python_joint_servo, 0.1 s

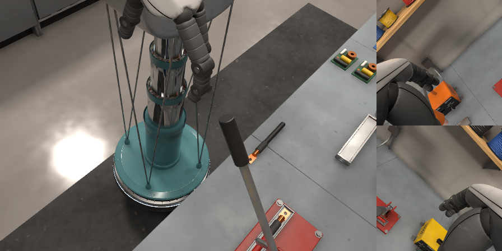R joints 17 93 15 116 91 -84 27, 374 -427 524, 0 0 -100, 100 0 0, 96, tips 15 -12 123, 21 106 124, 4 106 125. L joints 117 1 -82 92 79 -98 90, 403 -77 540, 0 0 -100, -100 0 0, 96, tips 15 12 123, 21 -106 124, 4 -106 125. Torso joints 554. Camera 571 -635 794, -34 48 -81, 73 67 9
right.servo_j([0.304, 1.631, 0.258, 2.022, 1.580, -1.459, 0.469])
right.gripper.move(0.096)
right.move_thumb(0.015, -0.012, 0.123)
right.move_index(0.021, 0.106, 0.124)
right.move_middle(0.004, 0.106, 0.125)
left.servo_j([2.039, 0.009, -1.436, 1.599, 1.384, -1.707, 1.564])
left.gripper.move(0.096)
left.move_thumb(0.015, 0.012, 0.123)
left.move_index(0.021, -0.106, 0.124)
left.move_middle(0.004, -0.106, 0.125)
torso.move(0.554)

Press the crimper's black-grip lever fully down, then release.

right.servo_j([0.303, 1.632, 0.258, 2.022, 1.581, -1.458, 0.469])
